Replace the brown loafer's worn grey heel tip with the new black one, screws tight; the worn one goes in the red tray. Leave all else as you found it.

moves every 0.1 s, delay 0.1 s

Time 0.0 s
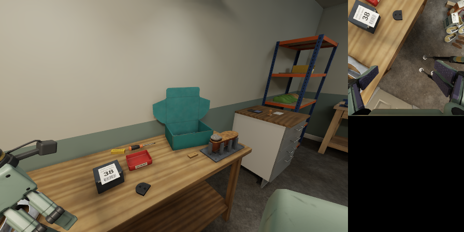C520 R433572295516596524587497451120e408558203 E453519

hold
B501499499
B503495497
B505490495
B508485493
B511481490
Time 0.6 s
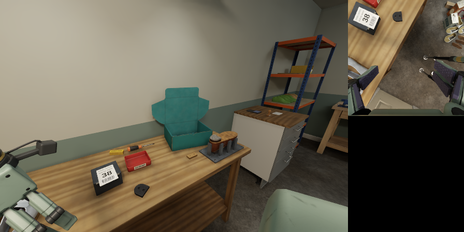C520 R433572295516596524587497451120e408558205 E453519

B514476487
B516472485
B518468483
B519465481
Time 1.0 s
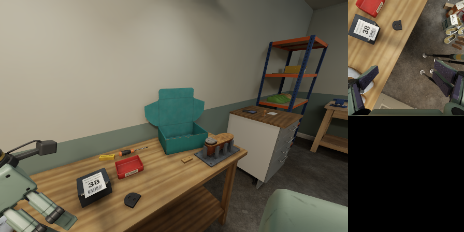C520 R433572295516596524587497451120e408559203 E453519

B520463480
B522460479
B523457478
B524456477
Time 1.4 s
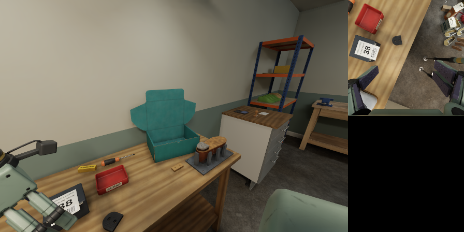C520 R433572295516596524587497451120e408558204 E453519

B524456476
B524456476
B524457477
B524457477
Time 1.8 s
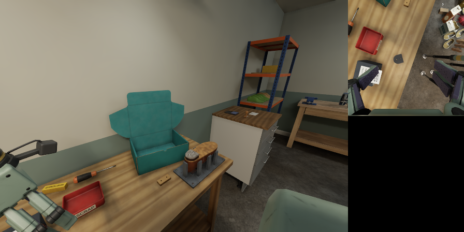C520 R433572295516596524587497451120e409558207 E453519

B523458478
B522460479
B521462480
B518466482
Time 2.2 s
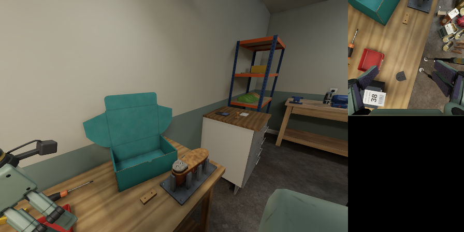C520 R433572295516596524587497451120e408558203 E453519

B517470484
B515473485
B513478488
B510482490
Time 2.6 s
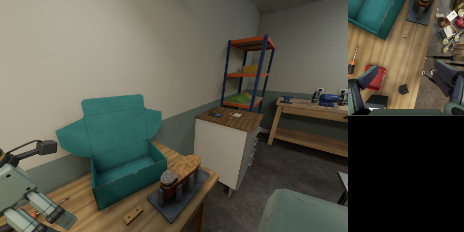C520 R433572295516596524587497451120e408558203 E453519

B508486493
B505491495
hold
hold
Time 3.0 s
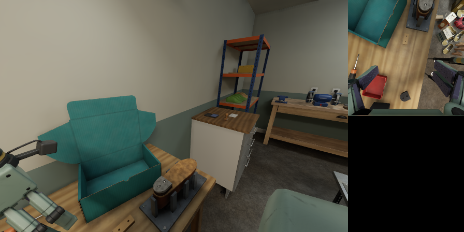C520 R433572295516596524587497451120e408558203 E453519

hold
hold
hold
E507504
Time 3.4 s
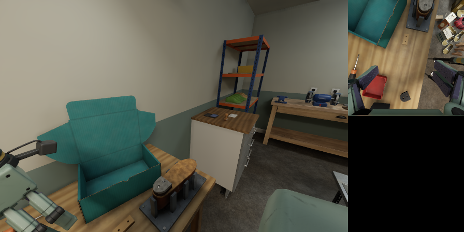C520 R433572295516596524587497451120e408558203 E453519

E529518
E561538
E594559
E616573
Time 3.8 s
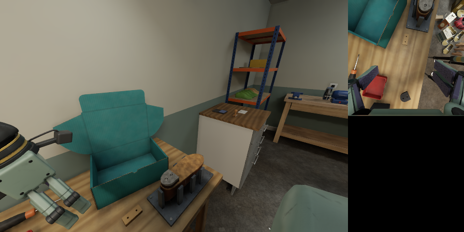C523 R440571301519596522582497443120e406557212 E459523

E622576
E609568
E580550
hold
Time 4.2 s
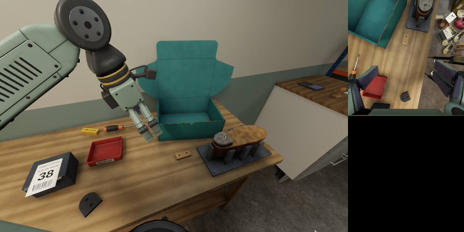C543 R486563321527596510541497409120e412549262 E490542

hold
hold
hold
hold
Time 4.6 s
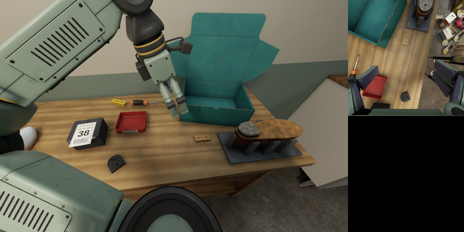C547 R496562323528596507531497405120e416548272 E496546

hold
hold
R491505511506500506460
R482510523513500513460
R474515534517500518460
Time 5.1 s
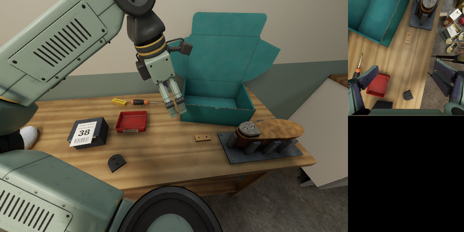C547 R494563326523597512531505405117e416548272 E496546

R468518541518501520460
R465520545515502518460
R464520547512502515460
R464520546508502511462
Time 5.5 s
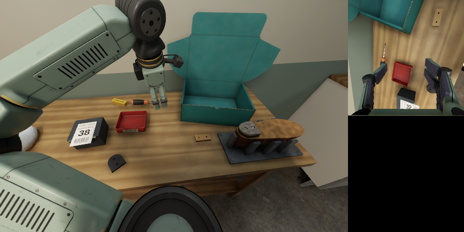C547 R479572345497594535523535409079e416548271 E496546

R464521546505503508500
R464522547504504506500
R465522546503504505500
R466521545500504503500
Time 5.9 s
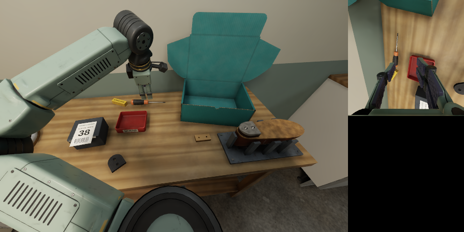C547 R464581365490591540515541410050e415554275 E496546

R465522545498504501500
R465523545495505497500
R466523544492505494500
R471521539488505489500
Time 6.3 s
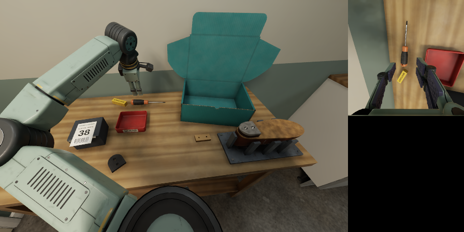C547 R451589381495594534510534407050e416559282 E496546

R475520534486505486500
R479519529485505484500
R484517523486505485500
R491511513490503489500
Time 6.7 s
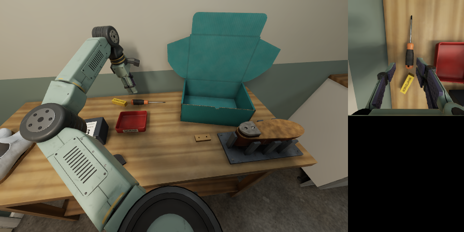C547 R441597395517598513508512401050e424564299 E496546

R496505505
hold
hold
R500500501
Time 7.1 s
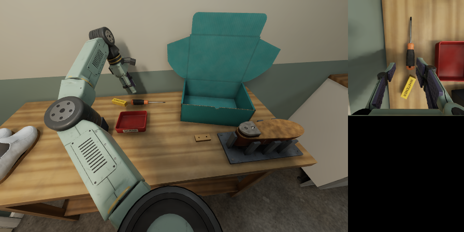C547 R439599397524597506507505400050e430566307 E496546

hold
hold
hold
R502510497
R504522494500501500500
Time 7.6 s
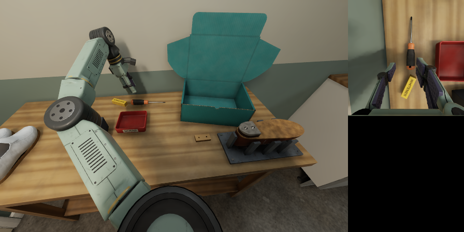C547 R439599397524597507507505400050e430566307 E496546

R505534493
R506539493
R507536495
R506529499
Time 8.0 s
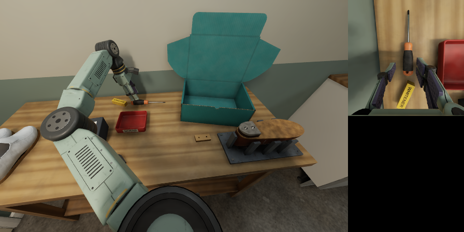C547 R441612395524597506506505400050e426573303 E496546

R505519501
R503514500
R501507500
hold
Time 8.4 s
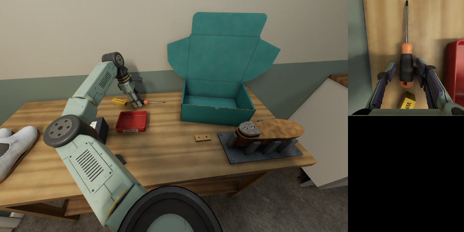C547 R444622394524597506506505400050e424578302 E496546

hold
R499501500
R499499500500500500460
R499499500500500500460
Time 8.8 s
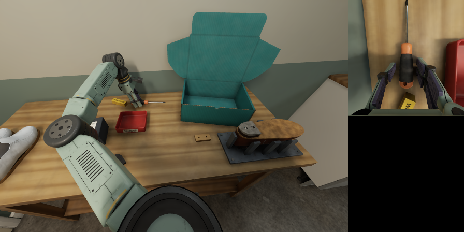C547 R443621394524597506506505400049e424578302 E496546

R500499500501500500460
R500499500501500500460
R500499500500500500464
hold
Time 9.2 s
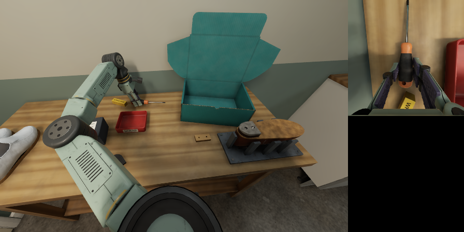C547 R443621394524597507506505400033e424578301 E496546

hold
hold
R500500500
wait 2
R504490496497496498500
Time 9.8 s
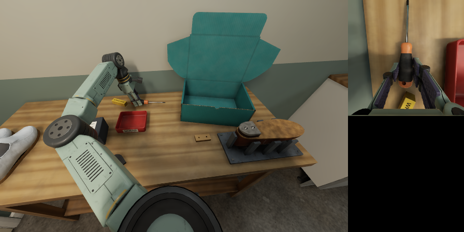C547 R443621394524597506506505400033e424578302 E496546

R509480491493489495500
R518472482485479491500
R527468474477470488500
R532468469471465488500e503478502
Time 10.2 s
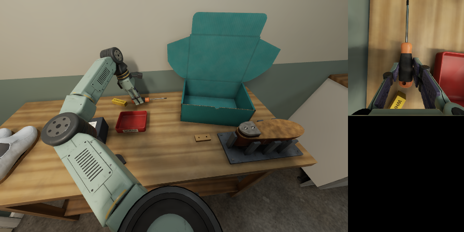C547 R448614390530595500523493403032e425575302 E496546

R534468466466463489500e502472497
R534470465463463491500e501478497
R535472465460464492500e499489496
R534475466459467495500e498493496
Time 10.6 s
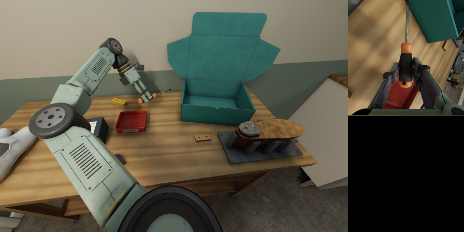C547 R462601376549584479562449441032e425566301 E496546

R535475465456469497500
R535476465454472499500
R534479466453475501500
R534481466452478503500
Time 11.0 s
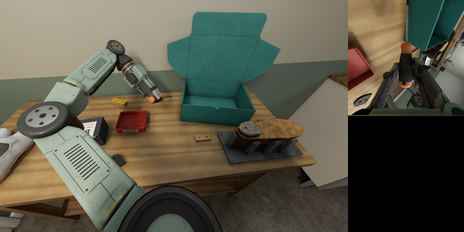C547 R478589360569559457571433522033e423562297 E496546

R534483466451481504500
R533488467450484506500
R531495470453488507507
R524504477463492505500
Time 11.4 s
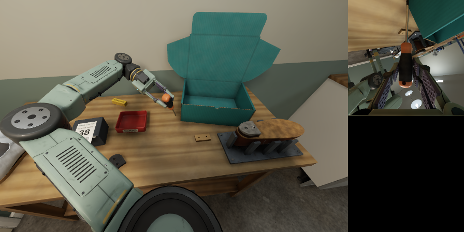C547 R491583348577533446563467570033e421560293 E496546

R514511486478496503500
R505513494490498501500
R502511498
R500506500
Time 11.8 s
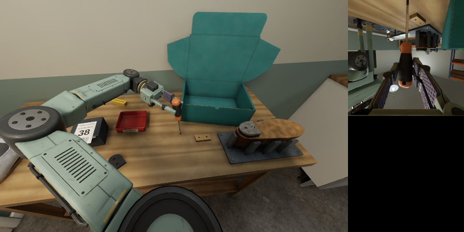C547 R498587341580516443558500581033e420561291 E496546

hold
R500503500
hold
R501503500501500502500
R501502500504500507500
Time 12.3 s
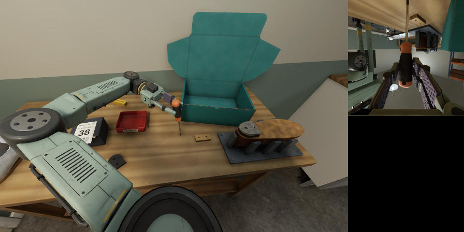C547 R498587341581515443558500581033e420562292 E496546

R500502500508500512500
R500502499512500517500
R500502499513500520500e503476491
R501502499514501521500e500486491
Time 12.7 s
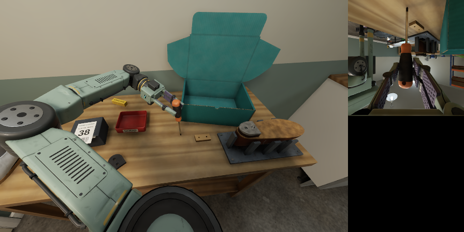C547 R498587341577532446558499582034e421554290 E496546

R500502500514501521500e499491492
R500502500514500521500e500491493
R501502499513500520500e500492494
R502501499514500520500e501492495
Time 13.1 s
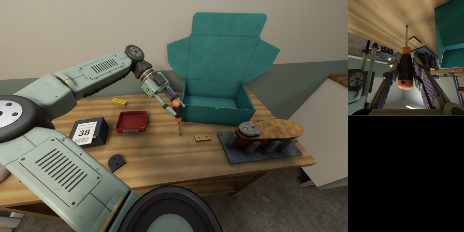C547 R498587340563563455558500581033e421549286 E496546

R501502499514500520500e502493498
R501502499514500521500e503495500
R501502499514500521500e503497503
R502503499514500521500e505497506
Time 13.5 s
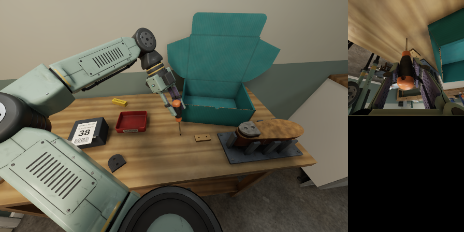C547 R499586340538588473558500582033e422546285 E496546

R502503499513501520500e506497509
R502503499511501517500e506498509
R501503499509500513500
R500503499505500508500
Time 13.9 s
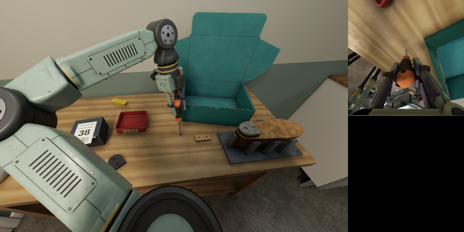C547 R500586340516598488558500581033e424545288 E496546

R500503500502501503490
hold
hold
hold
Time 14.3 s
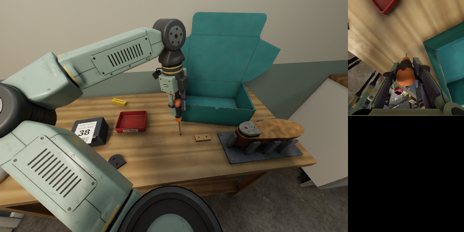C547 R500586339511599493558499581033e425543287 E496546

R501503500500500501500
hold
R500503500
hold
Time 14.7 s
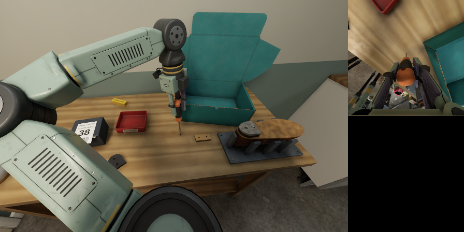C547 R500586339510599493558500581033e425542287 E496546

hold
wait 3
R500499500
R501495501
R501492501
